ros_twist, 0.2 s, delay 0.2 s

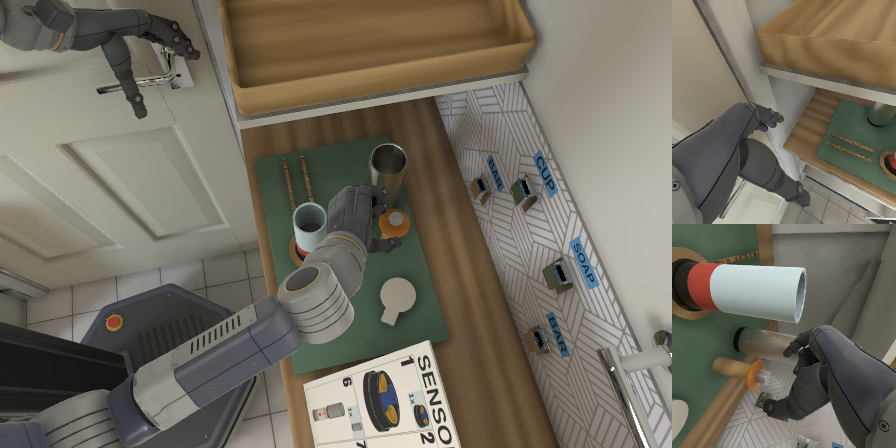R 587 -39 131, 77 1 -64, -2 100 0, 44, tips 15 6 124, 15 87 125, 7 43 74, -10 40 66, -21 39 60. L 354 226 242, 27 -34 -90, -77 -63 1, 96, tips 15 12 123, 21 -106 124, 4 -106 125, -13 -107 122, -28 -104 102. Base. Camera 410 -261 786, 15 34 -93, 93 -36 2

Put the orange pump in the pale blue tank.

right_twist: {linear: {x: 0.044, y: 0.004, z: -0.052}, angular: {x: 0.00, y: 0.00, z: 0.00}}
right_gripper: {position: 0.027}
right_thumb: {thumb_x: 0.000, thumb_y: 0.013, thumb_z: 0.000}
right_index: {index_x: 0.000, index_y: -0.009, index_z: 0.000}
right_middle: {middle_x: 0.000, middle_y: 0.000, middle_z: 0.000}
right_ring: {ring_x: 0.000, ring_y: 0.000, ring_z: 0.000}
right_little: {little_x: 0.000, little_y: 0.000, little_z: 0.000}
left_twist: {linear: {x: 0.000, y: 0.000, z: 0.000}, angular: {x: 0.00, y: 0.00, z: 0.00}}
left_gripper: {position: 0.096}
left_thumb: {thumb_x: 0.000, thumb_y: 0.000, thumb_z: 0.000}
left_index: {index_x: 0.000, index_y: 0.000, index_z: 0.000}
left_middle: {middle_x: 0.000, middle_y: 0.000, middle_z: 0.000}
left_ring: {ring_x: 0.000, ring_y: 0.000, ring_z: 0.000}
left_little: {little_x: 0.000, little_y: 0.000, little_z: 0.000}
cmd_vel: {linear: {x: 0.000, y: 0.000}, angular: {z: 0.00}}
